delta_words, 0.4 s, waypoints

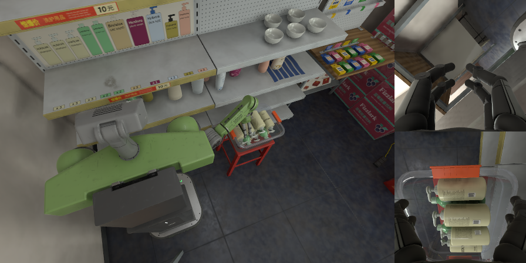R 301 1114 649, 0 100 0, -34 0 94, 126, tips 18 -96 131, 18 95 133, -18 95 133, -18 -95 133. L -411 1396 59, 20 19 -96, 65 71 27, 20, tips 18 18 146, 18 -18 147, -18 -18 147, -18 18 147. Base. Camera 1863, 0 88 47, 100 0 0

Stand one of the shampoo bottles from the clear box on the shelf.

R left 11 down 54 away 1 tipaway 1t500512510i500487509m500487509r500513509 L right 0 close 1t500500500i500501500m500500500r500500500 B500500500
